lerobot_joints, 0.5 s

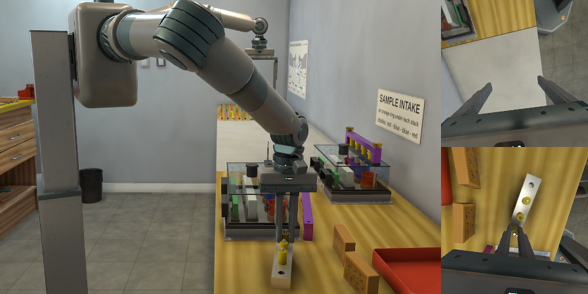R joints 43 92 -79 111 76 -55 -43, 355 -593 51, 0 0 -100, -92 40 0, 17. L joints 111 28 -123 66 116 -78 93, 750 274 327, 0 0 -100, -89 46 0, 128. Torso joints 863. Base. Camera -164 -1388 483, 39 89 -22, 92 -40 0
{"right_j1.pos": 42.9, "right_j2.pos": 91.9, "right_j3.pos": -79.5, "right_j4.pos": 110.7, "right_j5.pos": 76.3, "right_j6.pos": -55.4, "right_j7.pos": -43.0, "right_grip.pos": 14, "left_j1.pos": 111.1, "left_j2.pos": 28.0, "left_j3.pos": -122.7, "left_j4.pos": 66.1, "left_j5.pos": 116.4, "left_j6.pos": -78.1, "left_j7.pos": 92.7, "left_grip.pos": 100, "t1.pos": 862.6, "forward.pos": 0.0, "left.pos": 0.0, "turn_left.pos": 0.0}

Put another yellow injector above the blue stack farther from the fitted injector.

{"right_j1.pos": 51.7, "right_j2.pos": 97.7, "right_j3.pos": -73.7, "right_j4.pos": 122.9, "right_j5.pos": 81.6, "right_j6.pos": -69.1, "right_j7.pos": -38.9, "right_grip.pos": 0, "left_j1.pos": 111.0, "left_j2.pos": 28.1, "left_j3.pos": -122.7, "left_j4.pos": 66.1, "left_j5.pos": 116.3, "left_j6.pos": -78.0, "left_j7.pos": 92.7, "left_grip.pos": 100, "t1.pos": 863.4, "forward.pos": 0.0, "left.pos": 0.0, "turn_left.pos": 0.0}
